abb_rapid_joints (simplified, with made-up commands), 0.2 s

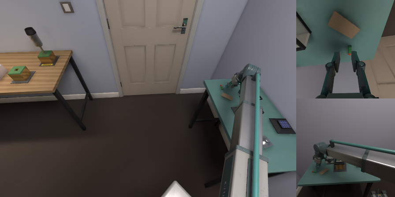R joints -18 87 219 194 9 -68 -27, 938 323 81, 26 24 -93, -68 73 0, 28. Torso joints 650. Base. Camera 7 225 834, 43 45 -78, 72 -69 0
MoveAbsJ [-17.9,87.0,218.6,194.0,9.5,-68.3,-26.9], v10, fine, tool0;
g_MoveTo 28.0;
Set_torso [649.9];
Set_base [0.0,0.0,0.0];

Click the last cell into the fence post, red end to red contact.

MoveAbsJ [-20.0,85.3,236.7,212.5,8.0,-66.5,-23.1], v400, fine, tool0;
Set_base [0.1,0.0,0.0];
